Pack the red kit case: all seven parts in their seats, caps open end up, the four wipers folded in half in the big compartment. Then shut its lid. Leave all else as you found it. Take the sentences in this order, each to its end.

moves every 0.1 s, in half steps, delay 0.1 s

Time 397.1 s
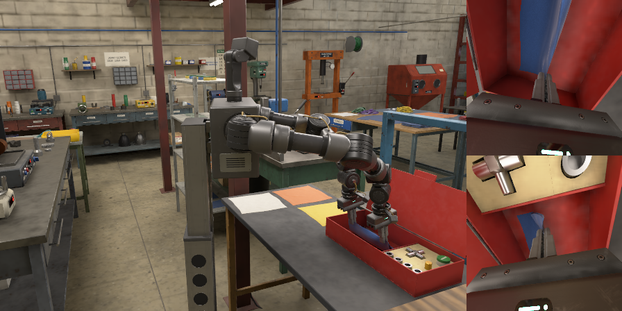C515 R646681580516599506408517465002e600576540 L629681624516599506408517464002e597578666

R470526489498500504500 L470526489500500504500
R470526489499500506500 L470526489498500505500
R473524488 L470524489
R474522490498500504500 L474522490498500504500
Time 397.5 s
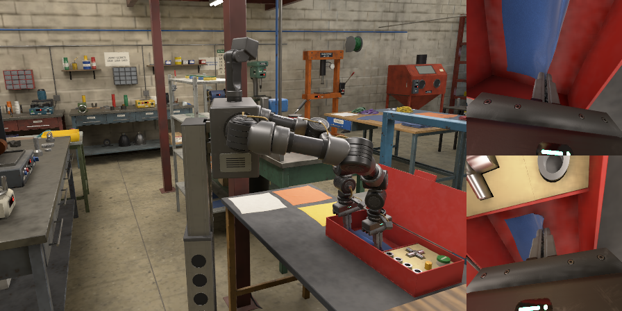C515 R640686578513599505408514464002e600579538 L623686622513599505408514464002e596582665

R477520494498500504500 L477520492498500504500
R483516494 L483514494
R489510495499500502500e493514490 L488510497499500502500
R495504498 L495506498
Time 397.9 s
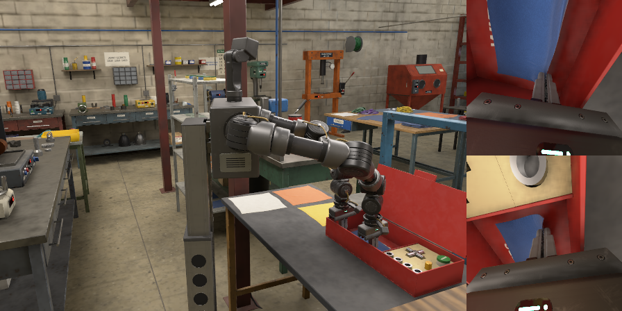C515 R635690576510599505407511464002e599582536 L618690620511599504407511464002e595585665

hold
hold
hold
R499500502500500500520 L500498500500500500520
hold
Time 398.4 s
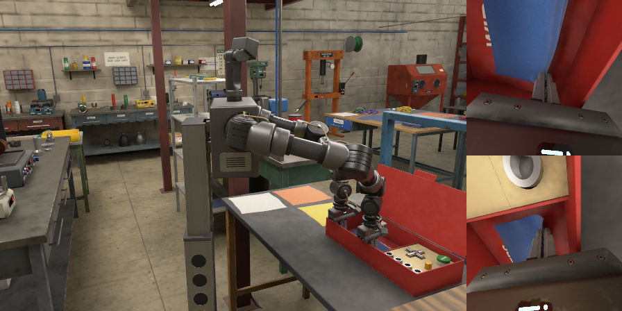C515 R635691576510599504407511464002e598583535 L618691620510599504407511464002e594586664

R498500499
hold
hold
hold
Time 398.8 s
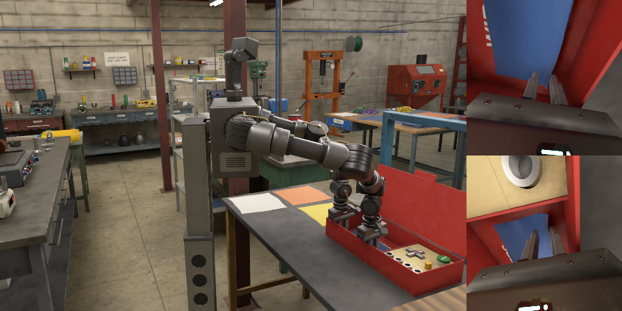C515 R635691576510599504407511464022e598583535 L618691620510599504407511464022e594586664

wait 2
R500484500 L499486502499500502500
R500466500499500502500 L497468501
R500446500498500504500 L500446500498500504500
R497436501498500505500 L498436499498500505500
R499430502497500507500 L502430501497500507500
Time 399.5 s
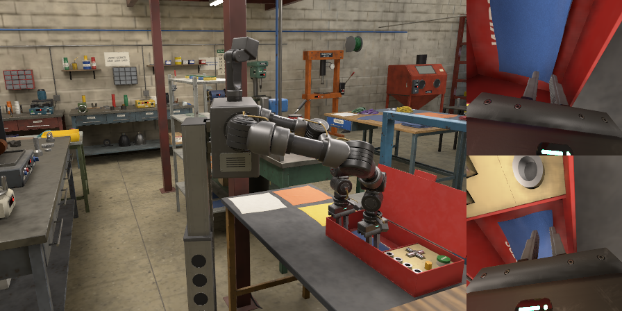C515 R635683576508600504407509464022e599577533 L618683620508600503407509464022e597579667

R501432503496500509500 L500432504499500508500
R503438503499500508500 L503438503499500508500
R503448503499500508500 L501448503499500508500
R502460501497500507500 L501460503498500505500
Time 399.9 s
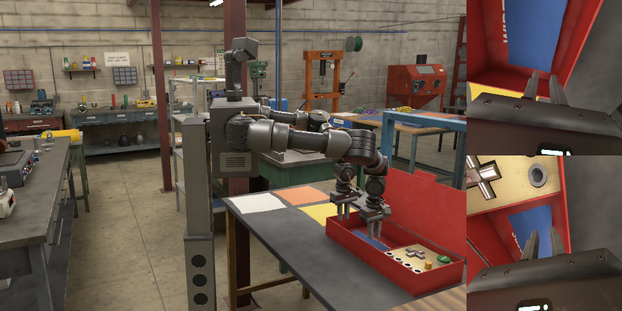C515 R635671576504600502407504464022e600570534 L618671620504600501407504464022e598572670

R503470503e506474516 L502470501498500505500
R501484503 L502486501
hold
L500498500
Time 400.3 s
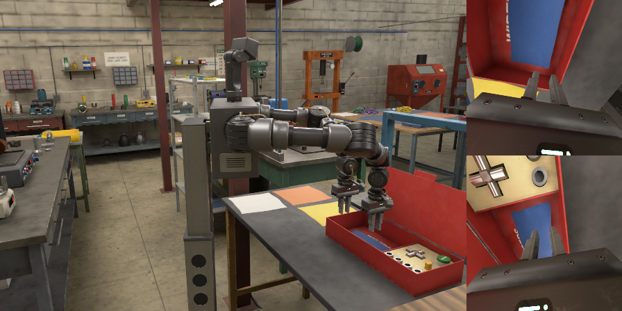C515 R635665577501600500407501464022e601565536 L618665621500600500407500464022e599568672

hold
hold
B500500504
B500500514
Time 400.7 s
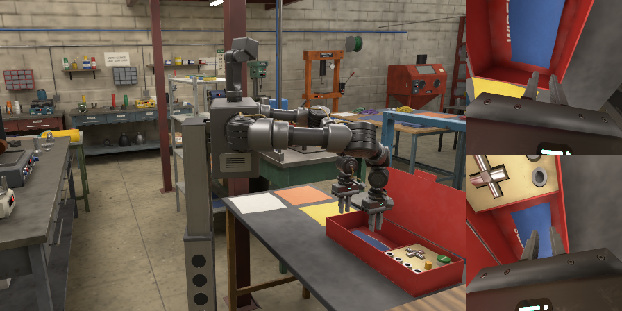C515 R635665577501600500407501464022e601565536 L618665621500600500407500464022e599568672

B500500530
R500500504 L500502504 B500500546
B500500558
L499500508500498500500 B500500567
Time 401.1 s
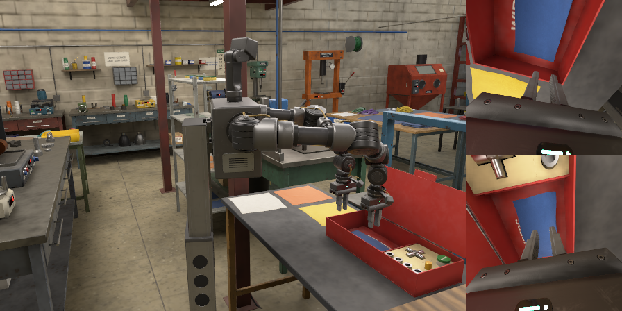C515 R638665588501600501410501457022e607565545 L618665630500600500410500457022e594568680

R500498504 B500500571
B500500571
B500500568
B500500562
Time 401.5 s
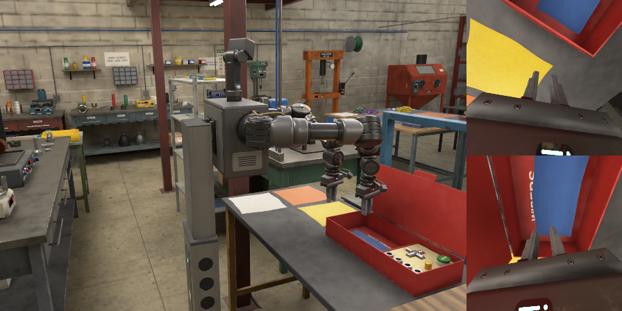C515 R641665620500600501421501439022e619565571 L612665658500600500421500439022e579568700

B500500553
R498500499 B500500539
R499500497 L501500498 B500500523
R501500494 L502500495
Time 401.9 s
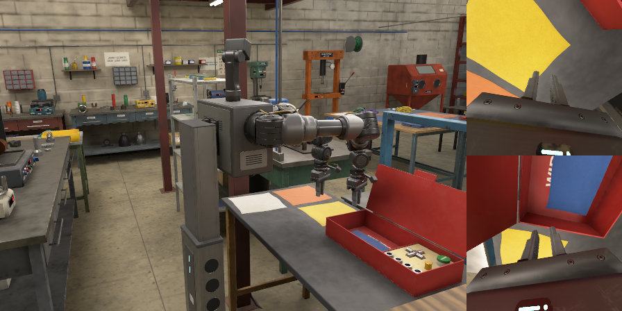C515 R638665644500600500431500427022e624565592 L603665677500600500432500427022e564568714

R501500492 L503500493500502500500
hold
hold
hold
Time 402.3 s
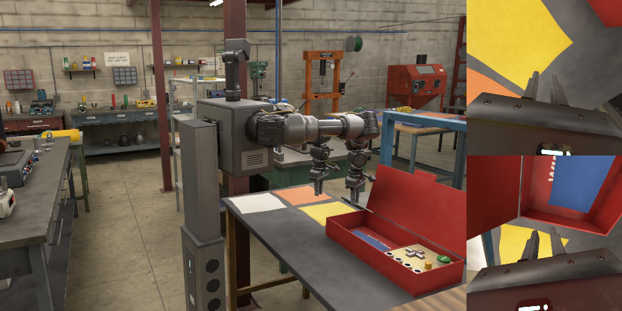C515 R638665645500600501432501426022e625565594 L603665677500600500432500427022e563568715

R497500512500506500533 L503500517500506500533
R496500518500512500500 L510500531500512500500
R494500528500516500500 L515500549500518500500
R492500536500520500500 L519500559500520500500
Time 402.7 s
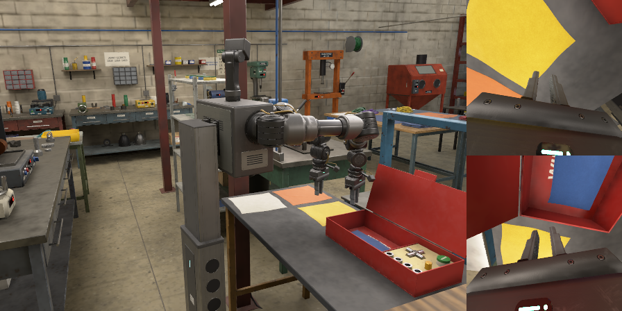C515 R637665647500600501429501429025e624565595 L604665681500600500429500430028e563568715

R490500542500524500500 L521500569500524500500
R489498543500526500500 L521500569500524500500
R489498543500524500500 L522498567500524500500
R489500543500524500500 L526498564500524500500
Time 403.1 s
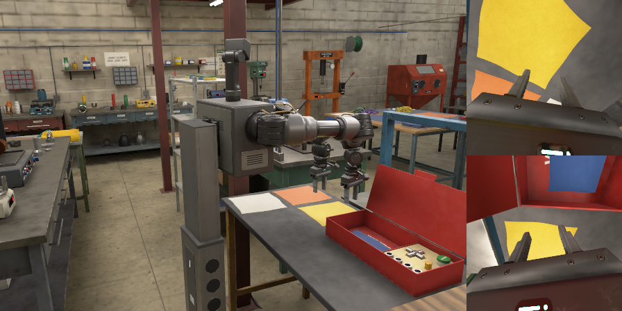C515 R636665655500600501419501441055e622568602 L608665694500600500419500442055e561566719

R488500545500524500500 L526500564500526500500
R488500545500526500500 L526500564500526500500
R489500543500524500500 L523500556501522498500
R490500537500520500500 L520500549501518498500
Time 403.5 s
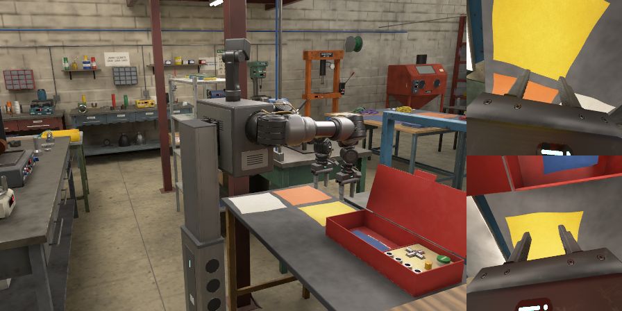C515 R633665664500600501410500456055e618570611 L613665707499600500410499457055e561565720

R492498527500514500500 L515500535500514500500
R494498519500510500500 L511498525500510500500
L506498511500506500500
R498500504 L502500505
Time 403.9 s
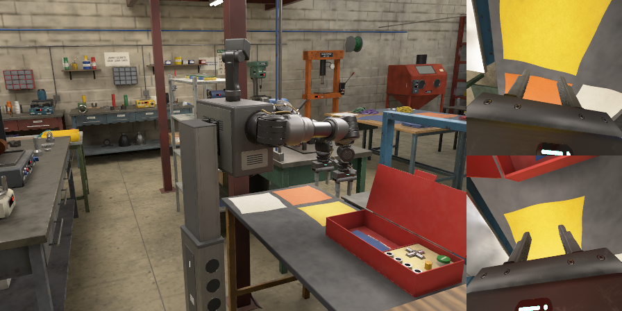C515 R632665670500600500406500467055e614571617 L616665715500600500406500467055e561566719

hold
L500500500
hold
R501504498 L500502500
R501514498e500510500 L500514500e498520504
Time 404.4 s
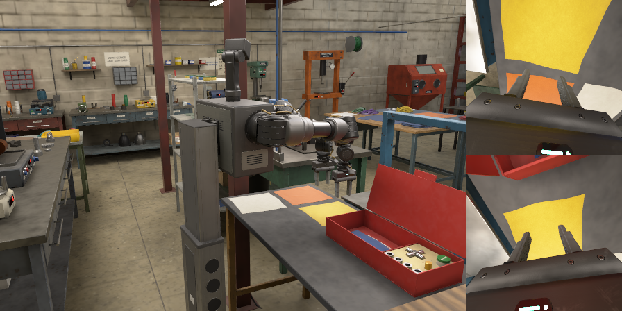C515 R631665671500600500406500467055e613572618 L617665716500600500405500468055e561566719

R500530500e500526500 L498532499e498536504
R499546502e500544500 L500548500e499548502
R502556501e499554502 L502554501e500552500
R500562500e497558501 L500560500e501558498
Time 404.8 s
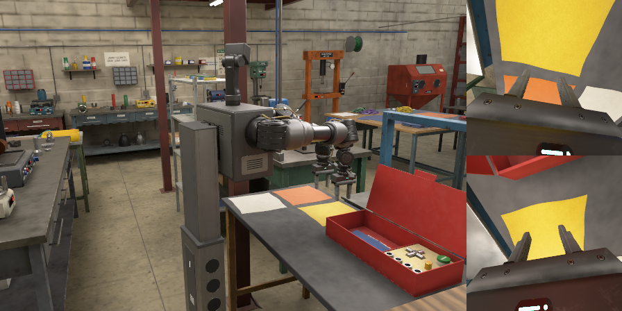C515 R631671671500600500406500467055e613577618 L617671716500600500405500468055e561572719

R500554500e499552502 L500554500e500554500
R500548500e500548500 L500548500e500548500
R500544500e501546498 L500544500e499546502
R498544499e501546498 L498544499e499546502
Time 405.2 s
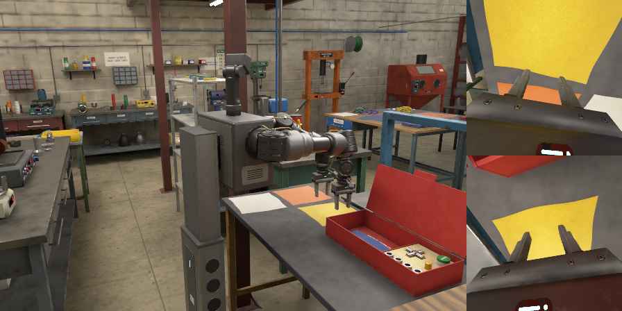C515 R632682671500600500406500467055e613588618 L617682716500600500405500468055e561584719

R500536500e503540497 L500538500e498540504
R500522500e501526498 L500524500e498526504
hold
hold
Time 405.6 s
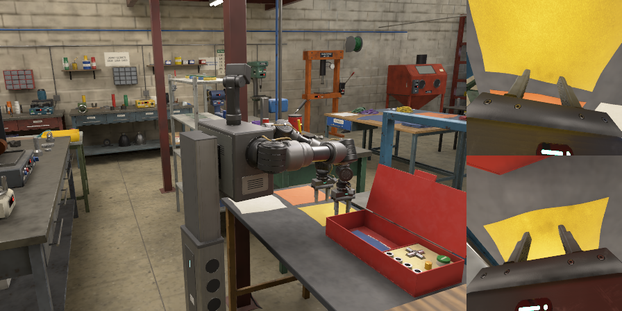C515 R632690671500600500406500467055e613596618 L617690716500600500405500468055e561592719

hold
hold
hold
R501508498 L501508498
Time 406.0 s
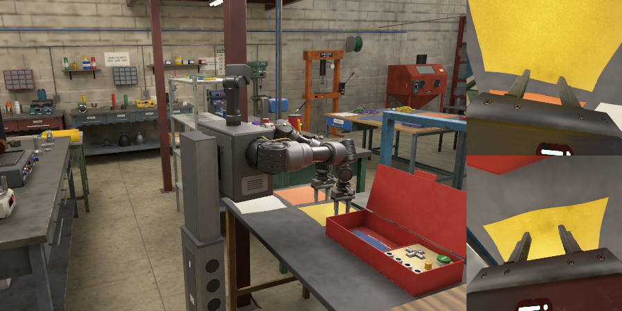C515 R631690671500600500406500467055e613596618 L617690716500600500405500468055e561592720

R502514496 L499514497
R502518495 L499518497
R503520497 L499518497
R501520498 L499518497
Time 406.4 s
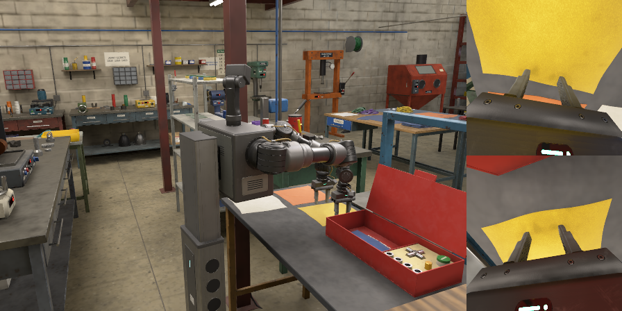C515 R632692670500600500406500467055e613597618 L617692715500600500405500468055e561593719

R501518498 L501516498
R500514500 L500514500
R500510500 L501510498
R500506500 L500508500
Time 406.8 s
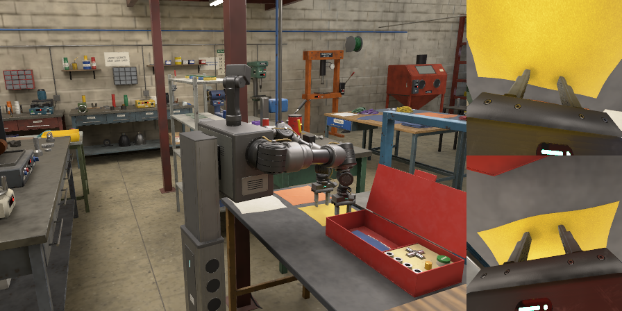C515 R632696670500600500406500467055e612600618 L617695715500600500405500468055e562596717

R500506500
L500506500
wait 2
R500506500500500500490 L500506500500500500490
R500506500500500500490 L500506500500500500490
